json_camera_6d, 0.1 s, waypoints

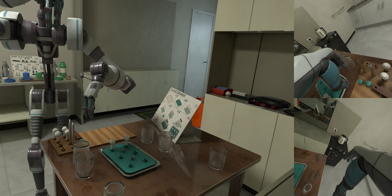R -362 -285 838, -7 97 24, 30 25 -92, 119, tips 21 -14 152, 30 130 154, 6 130 155. L -301 80 1131, -6 97 23, -1 -23 97, 42, tips 22 -27 153, 34 -89 154, 9 -89 154. Base. Camera 572, 7 -97 -24
{"right": {"position": [-0.362, -0.285, 0.838], "rotation": [0.952, -0.010, 0.307, 0.300, 0.252, -0.920], "gripper": 0.119, "thumb": [0.021, -0.014, 0.152], "index": [0.030, 0.130, 0.154], "middle": [0.006, 0.130, 0.155]}, "left": {"position": [-0.301, 0.080, 1.131], "rotation": [-0.998, -0.054, -0.024, -0.011, -0.230, 0.973], "gripper": 0.042, "thumb": [0.022, -0.027, 0.153], "index": [0.034, -0.089, 0.154], "middle": [0.009, -0.089, 0.154]}, "base": [0.000, 0.000, 0.000]}

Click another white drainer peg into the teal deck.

{"right": {"position": [-0.362, -0.286, 0.837], "rotation": [0.951, -0.011, 0.308, 0.300, 0.253, -0.920], "gripper": 0.119, "thumb": [0.021, -0.014, 0.152], "index": [0.030, 0.130, 0.154], "middle": [0.006, 0.130, 0.155]}, "left": {"position": [-0.402, 0.074, 1.131], "rotation": [-0.998, -0.063, 0.001, 0.017, -0.251, 0.968], "gripper": 0.043, "thumb": [0.022, -0.027, 0.153], "index": [0.034, -0.090, 0.154], "middle": [0.009, -0.089, 0.154]}, "base": [0.000, 0.000, 0.000]}
